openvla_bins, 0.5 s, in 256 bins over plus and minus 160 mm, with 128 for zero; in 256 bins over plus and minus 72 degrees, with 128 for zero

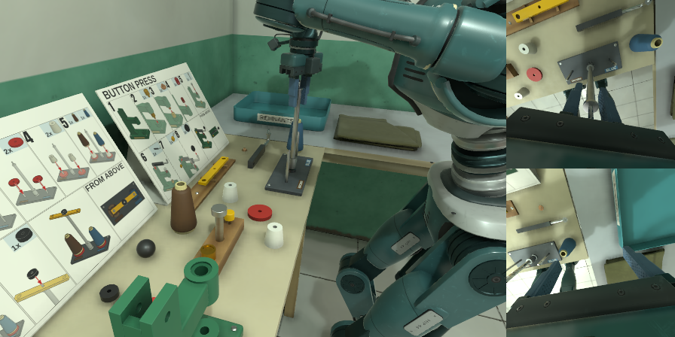R 148 -335 1100, -3 89 45, 29 -42 86, 110. L 118 -178 861, -4 89 46, 74 -29 61, 30. Base. Camera 445, 3 -89 -45

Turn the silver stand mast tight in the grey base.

128 128 128 128 128 128 255 128 128 128 131 35 80 69 128 128 128
